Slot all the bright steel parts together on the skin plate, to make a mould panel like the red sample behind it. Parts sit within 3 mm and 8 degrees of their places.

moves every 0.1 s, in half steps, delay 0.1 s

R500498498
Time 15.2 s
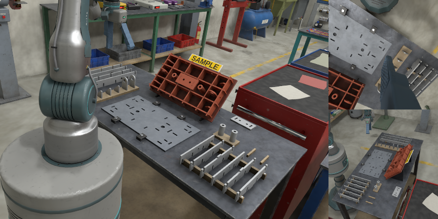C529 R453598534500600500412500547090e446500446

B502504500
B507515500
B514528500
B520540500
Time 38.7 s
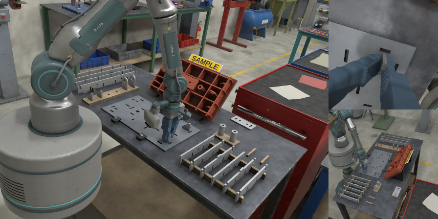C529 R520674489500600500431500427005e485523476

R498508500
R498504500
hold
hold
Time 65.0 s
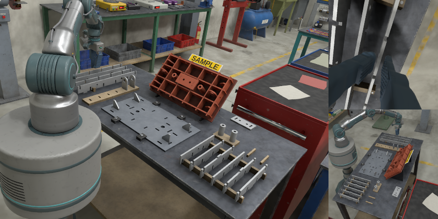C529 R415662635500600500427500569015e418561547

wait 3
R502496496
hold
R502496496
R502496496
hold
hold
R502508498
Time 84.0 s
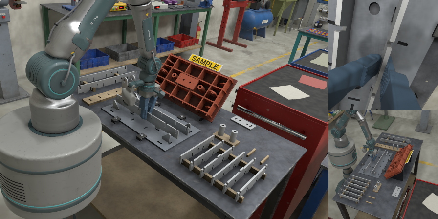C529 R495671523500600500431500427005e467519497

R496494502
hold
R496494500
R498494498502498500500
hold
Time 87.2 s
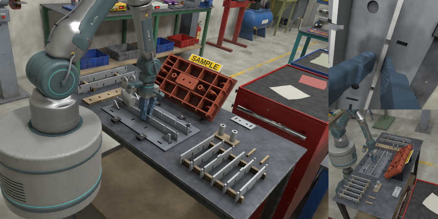C529 R494668522500600501432501427015e466517495

R504402494500502500500
R521402479500510500500
R540416462498520500500
R560446445498530502500
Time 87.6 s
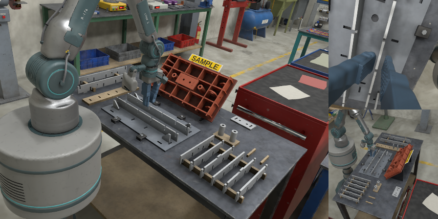C529 R498649518500600501427501432015e456507482

R571474437500536502500
R577492432500538500500
R577498430498538498500
R575500430498540498500
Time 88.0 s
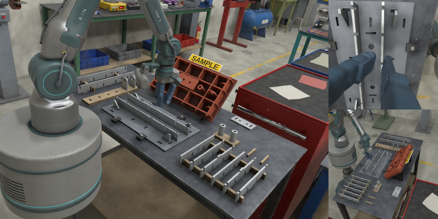C529 R514646505500600501411500454015e462508475

R575500430498540498500
R575500430498538500500
R575500430498538500500
R575500430498538498500
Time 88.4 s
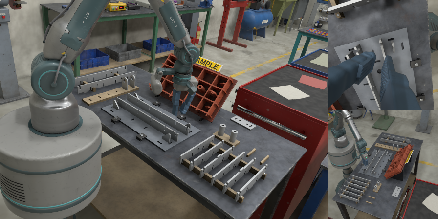C529 R530646490499600501402499481015e471511469

R573498431498538498500
R573498431498538498500
R575500430500538498500
R575500432500538498500
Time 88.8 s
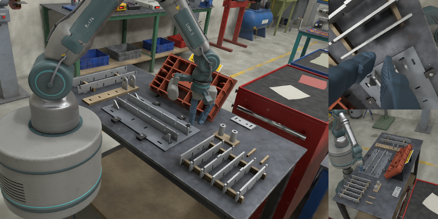C529 R547646476499600501400499509015e480516463

R575500432498538498500
R573498433498538498500
R573498431498538498500
R575498430500538498500
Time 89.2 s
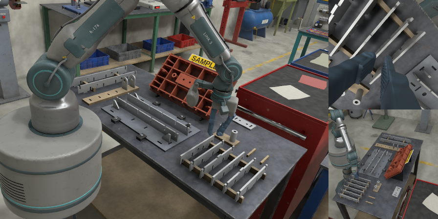C529 R563646461500600500407499536015e489522457

R573500433500538498500
R573504433498538498500
R569512435498536498500
R558536447500528498500
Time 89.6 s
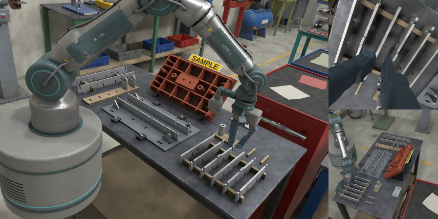C529 R579647447500600500420499561015e499532450

R540556462500520498500
R521562479498512498500
R506552492
R498530498500502498500
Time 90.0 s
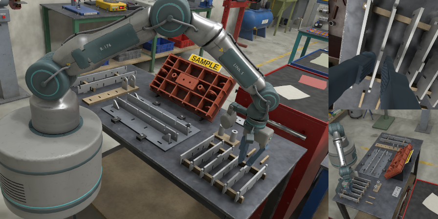C529 R585659442499600500427500568015e506542447

hold
hold
hold
hold
R496510500500498500500
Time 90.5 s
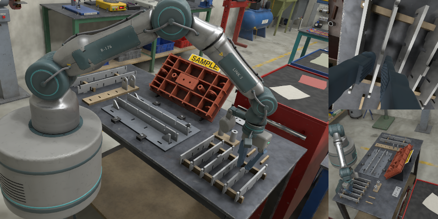C529 R585661442500600500427500569015e506543447

R494526498
R496542498
R498546496
R498544498
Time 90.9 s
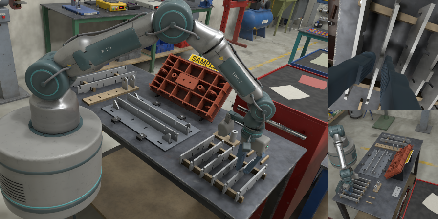C529 R585668441500600500427500568015e509547447

R500532498
R498516498
R498502498
hold
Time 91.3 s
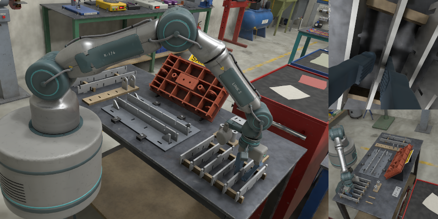C529 R585674441500600500427500568015e511550446

R498496500500500498485
hold
hold
hold
